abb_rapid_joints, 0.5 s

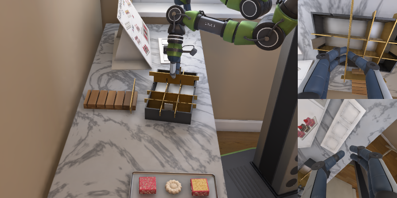R joints 64 -12 120 41 -103 103, 278 -457 1021, 0 0 -100, -91 -42 0, 12, tips 0 -15 145, 12 14 146, -12 14 146. L joints -46 19 75 -32 -103 -77, 448 -104 960, -6 -10 -99, 48 87 -12, 0, tips 0 7 144, 12 -7 146, -12 -7 146. Torso joints 806. Base. Camera 909 1014 1725, -24 -77 -59, -95 30 0
T_ROB_R: MoveAbsJ [63.6,-11.9,120.1,41.5,-102.8,103.2], vmax, fine, tool0;
T_ROB_R: g_MoveTo 11.8;
T_ROB_R: Set_thumb [0.0,-15.1,145.0];
T_ROB_R: Set_index [11.5,13.7,146.3];
T_ROB_R: Set_middle [-11.5,13.8,146.4];
T_ROB_L: MoveAbsJ [-46.4,18.9,74.9,-32.5,-103.0,-77.3], vmax, fine, tool0;
T_ROB_L: g_MoveTo 0.0;
T_ROB_L: Set_thumb [0.0,6.5,144.0];
T_ROB_L: Set_index [11.5,-6.8,146.0];
T_ROB_L: Set_middle [-11.5,-6.9,145.9];
Set_torso [806.3];
Set_base [0.0,0.0,0.0];

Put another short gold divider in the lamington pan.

T_ROB_R: g_MoveTo 11.6;
T_ROB_R: Set_thumb [0.0,-15.2,144.9];
T_ROB_R: Set_index [11.5,13.1,146.3];
T_ROB_R: Set_middle [-11.5,13.2,146.3];
T_ROB_L: MoveAbsJ [-47.7,15.0,75.6,-33.7,-97.0,-71.4], vmax, fine, tool0;
T_ROB_L: Set_thumb [0.0,-19.5,128.0];
T_ROB_L: Set_index [11.5,17.1,132.1];
T_ROB_L: Set_middle [-11.5,17.0,132.0];
